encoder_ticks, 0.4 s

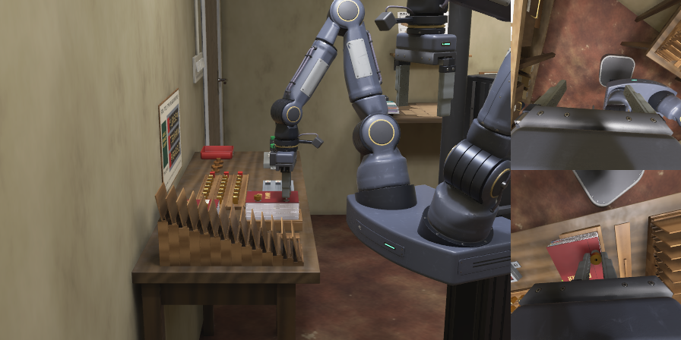R joints 17 6 -2 135 -32 37 -143, 279 -303 109, 0 0 -100, 51 86 0, 20. L joints 19 -11 18 84 -17 105 -6, 303 326 444, 0 0 -100, 0 -100 0, 110. Torso joints 568. Base. Camera 981 1258 619, -35 -90 -25, -93 37 -1
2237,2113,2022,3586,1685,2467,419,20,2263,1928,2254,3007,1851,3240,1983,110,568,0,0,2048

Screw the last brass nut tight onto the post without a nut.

2240,2129,2016,3590,1671,2446,428,0,2263,1928,2254,3007,1851,3240,1983,110,568,0,0,2048
